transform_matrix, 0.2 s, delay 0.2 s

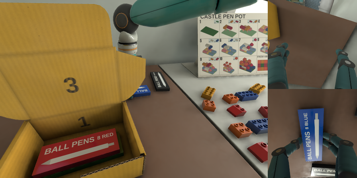R 536 -148 796, 0 -1 -100, 99 -17 0, 50, tips 0 -33 145, 12 34 146, -12 34 146. L 428 303 928, -1 0 -100, -1 100 0, 126, tips 0 76 145, 12 -74 147, -12 -74 147. Base. Head -22 34. Camera 190 -32 1048, 77 -30 -56, -37 -93 0
right matrix: 0.170 0.985 0.002 0.536 0.985 -0.170 -0.006 -0.148 -0.005 0.003 -1.000 0.796; gripper: 0.050; thumb: 0.000 -0.033 0.145; index: 0.012 0.034 0.146; middle: -0.012 0.034 0.146
left matrix: -1.000 -0.009 -0.006 0.428 -0.009 1.000 -0.001 0.303 0.006 -0.001 -1.000 0.928; gripper: 0.126; thumb: 0.000 0.076 0.145; index: 0.012 -0.074 0.147; middle: -0.012 -0.074 0.147
base: 0.000 0.000 0.000
head: -0.376 0.592

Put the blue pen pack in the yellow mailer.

right matrix: 0.174 0.985 0.001 0.535 0.985 -0.174 -0.006 -0.149 -0.005 0.002 -1.000 0.830; gripper: 0.035; thumb: 0.000 -0.024 0.144; index: 0.012 0.025 0.145; middle: -0.012 0.026 0.145
